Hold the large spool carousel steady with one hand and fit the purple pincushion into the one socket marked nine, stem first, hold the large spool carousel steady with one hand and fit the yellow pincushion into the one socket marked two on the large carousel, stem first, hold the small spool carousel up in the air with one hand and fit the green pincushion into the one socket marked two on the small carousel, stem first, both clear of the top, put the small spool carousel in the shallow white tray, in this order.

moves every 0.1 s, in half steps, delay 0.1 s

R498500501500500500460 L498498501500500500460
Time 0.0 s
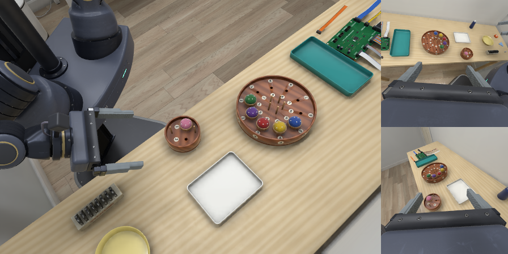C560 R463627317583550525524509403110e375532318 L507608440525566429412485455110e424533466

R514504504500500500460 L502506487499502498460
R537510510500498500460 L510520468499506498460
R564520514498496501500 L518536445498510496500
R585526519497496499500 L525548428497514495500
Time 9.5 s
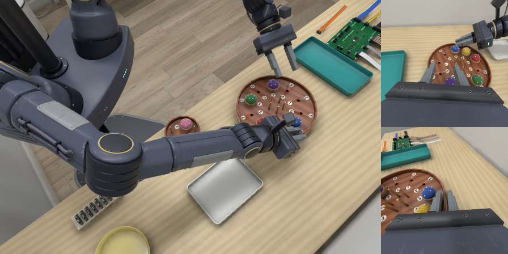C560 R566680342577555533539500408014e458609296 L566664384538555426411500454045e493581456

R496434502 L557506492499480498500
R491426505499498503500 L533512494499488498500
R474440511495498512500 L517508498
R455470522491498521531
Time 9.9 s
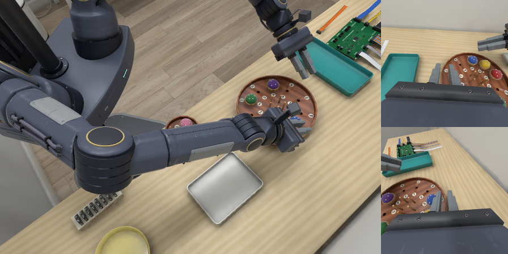C560 R566667343576556533540500408014e456598295 L578667382547555431417500444020e496585452

R448490530489498526500
R449500527489498526500 L496500500
R461506521491498518500
R474512514495498512500
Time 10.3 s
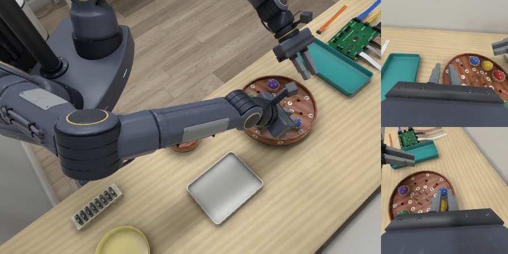C560 R555665348564571529541500409021e455589298 L578667382547554431417500444020e496585452

R487510505
R494502501499500503500
hold
R498498501
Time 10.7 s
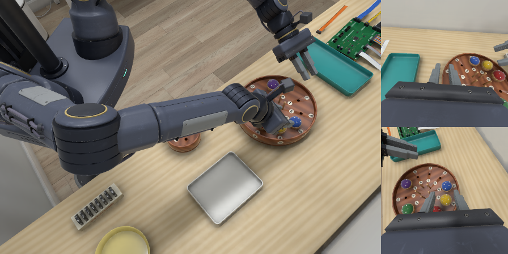C560 R553666349561574528542500409045e456589298 L578667382547554431417500443020e496585452

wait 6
L497498499
hold
hold
R500520500e507512505 L499518498
R500542500e511522508 L499540498
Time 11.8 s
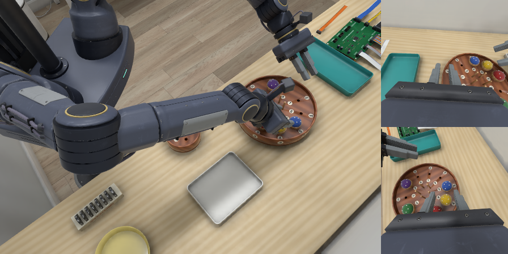C560 R553667349561574528542500409045e456590299 L578667382547554431417500444020e496587452

R500550500e514530509 L500550500500498500500
R497546499e513530507 L500546500
R497538499e509526504 L497538499
R497530499e509524504 L498528501
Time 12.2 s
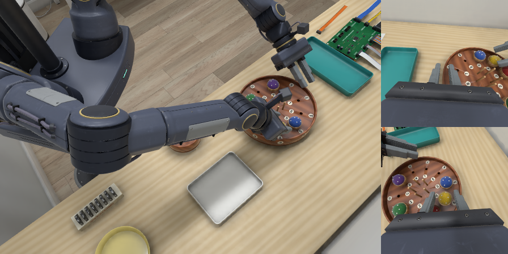C560 R554678349561575528542500409045e459595300 L578678382548554431418500443020e498595453

R497516499e504512503 L498516501
hold
hold
R498498501500500500492
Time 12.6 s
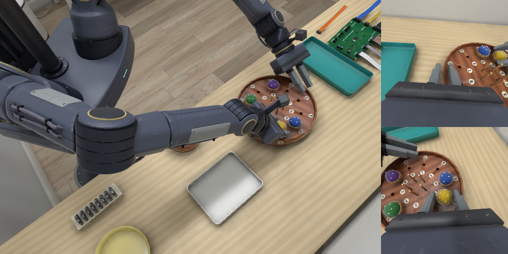C560 R554681349561574528542500409045e459596301 L578681382548554431418500443020e499597453

hold
hold
hold
hold
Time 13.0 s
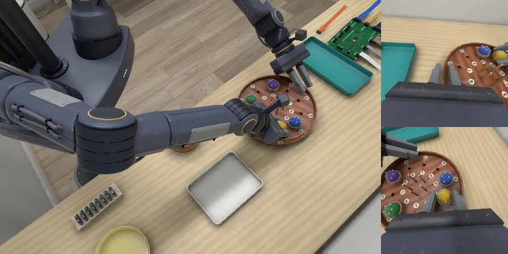C560 R554681349561574528542500409039e459596301 L578681382548554431418500443020e499597453

hold
R497478499
R497458499
R497444499
R498440501502500499490 L497498499500500500480
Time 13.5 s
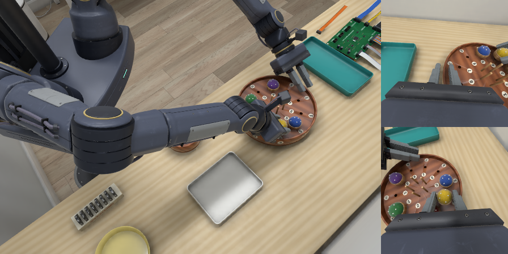C560 R554675349561574528542500409039e457592300 L578681382548554431418500443020e499597453

R494432506502494499490
R487428509500484500490
R481450515500474500500
R476482519500468500500
